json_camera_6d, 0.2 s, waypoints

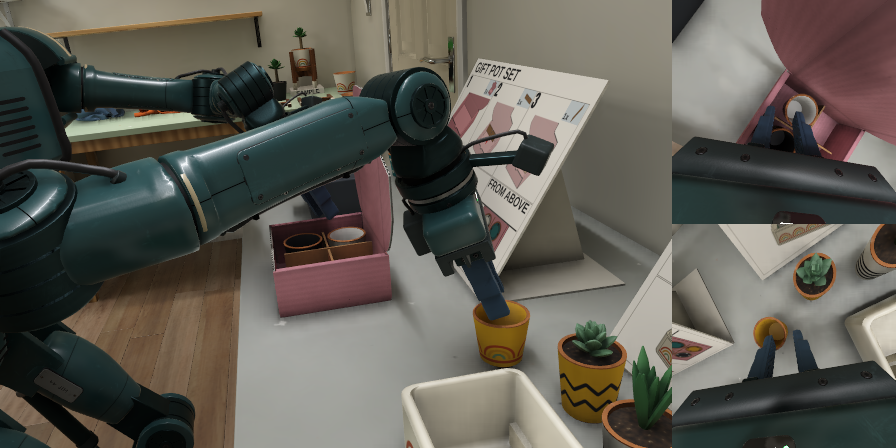R 154 69 545, 47 80 38, -11 48 -87, 26. L -18 -24 844, 50 77 40, 48 14 -87, 26. Base. Camera 363, -10 -93 -35
{"right": {"position": [0.154, 0.069, 0.545], "rotation": [0.877, -0.362, -0.316, -0.113, 0.483, -0.868], "gripper": 0.026}, "left": {"position": [-0.018, -0.024, 0.844], "rotation": [0.717, -0.629, 0.299, 0.481, 0.136, -0.866], "gripper": 0.026}, "base": [0.000, 0.000, 0.000]}

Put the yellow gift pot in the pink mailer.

{"right": {"position": [0.160, 0.089, 0.555], "rotation": [0.876, -0.363, -0.316, -0.113, 0.483, -0.868], "gripper": 0.026}, "left": {"position": [-0.020, -0.057, 0.871], "rotation": [0.725, -0.633, 0.271, 0.465, 0.160, -0.871], "gripper": 0.027}, "base": [0.000, 0.000, 0.000]}
